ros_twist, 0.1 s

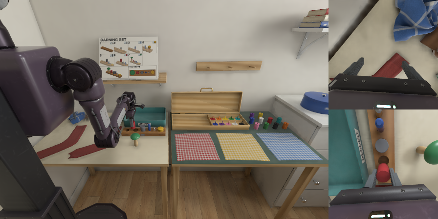R 459 -260 881, 0 0 -100, -100 -1 0, 35. L 495 248 883, 0 0 -100, 67 -74 0, 110. Base. Camera -435 -520 1482, 88 3 -48, 2 -100 -2

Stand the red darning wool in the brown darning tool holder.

right_twist: {linear: {x: -0.007, y: -0.058, z: -0.053}, angular: {x: 0.00, y: 0.00, z: 0.00}}
right_gripper: {position: 0.030}
left_twist: {linear: {x: 0.000, y: 0.000, z: 0.000}, angular: {x: 0.00, y: 0.00, z: 0.00}}
left_gripper: {position: 0.110}
cmd_vel: {linear: {x: 0.000, y: 0.000}, angular: {z: 0.00}}
